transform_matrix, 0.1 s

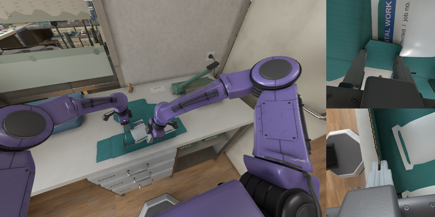R 411 -49 66, 1 38 -93, 100 3 2, 3. L 576 59 22, 0 1 -100, -100 -4 0, 48. Base. Camera 124 -25 598, 65 -22 -72, -32 -95 0
right matrix: -0.035 0.999 0.007 0.411 0.925 0.030 0.378 -0.049 0.377 0.020 -0.926 0.066; gripper: 0.003
left matrix: 0.040 -0.999 -0.001 0.576 -0.999 -0.040 0.007 0.059 -0.007 0.001 -1.000 0.022; gripper: 0.048
base: 0.000 0.000 0.000

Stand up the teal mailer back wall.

right matrix: -0.030 1.000 0.003 0.412 0.927 0.026 0.375 -0.050 0.375 0.013 -0.927 0.058; gripper: 0.000
left matrix: 0.040 -0.999 -0.002 0.577 -0.999 -0.040 0.006 0.059 -0.006 0.002 -1.000 0.021; gripper: 0.083
